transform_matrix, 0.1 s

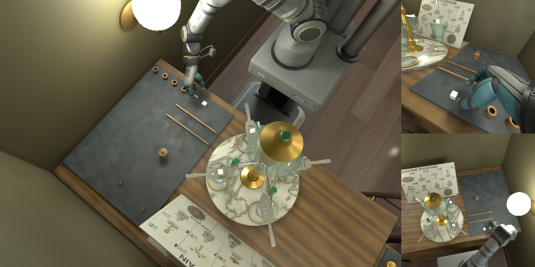R 332 -203 65, 0 55 -84, 100 0 0, 21, tips 12 16 104, 13 63 105, 5 37 62. Base. Camera 743 117 1044, -27 -21 -94, -60 80 0
matrix: -0.002 1.000 -0.003 0.332 0.837 0.003 0.547 -0.203 0.547 -0.002 -0.837 0.065; gripper: 0.021; thumb: 0.012 0.016 0.104; index: 0.013 0.063 0.105; middle: 0.005 0.037 0.062
base: 0.000 0.000 0.000

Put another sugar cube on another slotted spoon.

matrix: -0.002 1.000 -0.003 0.338 0.837 0.003 0.547 -0.189 0.547 -0.002 -0.837 0.046; gripper: 0.022; index: 0.012 0.063 0.105
